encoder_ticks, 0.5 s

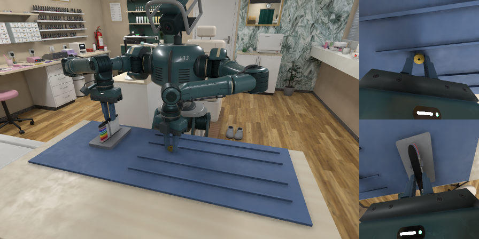R joints 92 42 -81 107 -85 99 -114, 435 -162 101, 0 0 -100, -1 -100 0, 17. L joints 94 31 -98 98 -87 84 47, 463 104 24, 0 0 -100, 34 94 0, 26. Torso joints 351. Base. Camera 1073 310 442, -87 -25 -43, -27 96 0
3100,2529,1121,3263,1081,3175,748,17,3118,2399,935,3161,1054,3000,2581,26,351,0,0,2048

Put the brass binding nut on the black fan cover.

3105,2531,1125,3260,1087,3181,744,30,3126,2398,940,3161,1061,3007,2585,0,351,0,0,2048
